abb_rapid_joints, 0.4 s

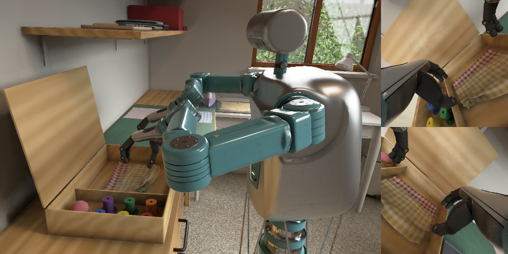R joints 94 35 -90 127 33 -91 91, 514 -94 134, 22 0 -98, 98 1 22, 57, tips 15 10 125, 24 83 125, 6 83 125. L joints 90 35 -85 126 31 -93 88, 518 95 133, 22 -1 -97, -97 0 -22, 56, tips 15 -11 125, 23 -82 125, 6 -83 125. Torso joints 237. Base. Camera 315 900 532, 5 -94 -32, -100 -7 4
T_ROB_R: MoveAbsJ [94.2,34.8,-90.2,126.6,33.5,-91.1,90.9], vmax, fine, tool0;
T_ROB_R: g_MoveTo 57.5;
T_ROB_R: Set_thumb [15.3,10.5,124.5];
T_ROB_R: Set_index [23.8,82.9,125.4];
T_ROB_R: Set_middle [6.4,83.0,125.2];
T_ROB_L: MoveAbsJ [89.6,34.9,-85.4,126.1,31.4,-92.8,87.7], vmax, fine, tool0;
T_ROB_L: g_MoveTo 56.5;
T_ROB_L: Set_thumb [14.9,-10.9,124.6];
T_ROB_L: Set_index [23.3,-82.0,125.3];
T_ROB_L: Set_middle [6.2,-82.7,125.4];
Set_torso [236.9];
Set_base [0.0,0.0,0.0];

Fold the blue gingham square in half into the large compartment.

T_ROB_R: MoveAbsJ [96.6,34.6,-90.0,129.1,33.8,-93.3,92.3], vmax, fine, tool0;
T_ROB_R: Set_thumb [15.4,10.6,123.9];
T_ROB_R: Set_index [23.7,83.1,125.4];
T_ROB_R: Set_middle [6.4,83.1,125.2];
T_ROB_L: MoveAbsJ [91.1,35.4,-84.2,129.6,31.7,-96.0,88.1], vmax, fine, tool0;
T_ROB_L: g_MoveTo 56.6;
T_ROB_L: Set_thumb [14.7,-10.8,124.6];
T_ROB_L: Set_index [23.3,-81.6,125.3];
T_ROB_L: Set_middle [6.1,-82.3,125.6];
